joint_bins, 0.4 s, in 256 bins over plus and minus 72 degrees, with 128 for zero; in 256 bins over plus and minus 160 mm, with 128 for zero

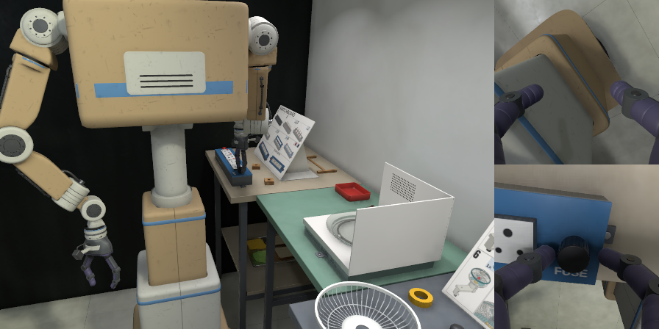R joints 14 4 19 76 -71 -91 -132, 351 -315 932, 1 0 -100, -100 -7 -1, 37, tips 0 -27 146, 0 26 147. L joints -16 27 -67 73 -7 -44 -48, -56 225 755, -18 -2 -98, 53 84 -11, 58, tips 0 38 146, 0 -37 147. Torso joints 753. Base. Camera -1019 50 1454, 91 -26 -34, -27 -96 1

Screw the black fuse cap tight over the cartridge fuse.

128 128 128 128 128 128 128 49 128 128 128 128 122 128 128 128 128 128 128 128 128 119 128 128 128 128 128 128 128 128 128 128
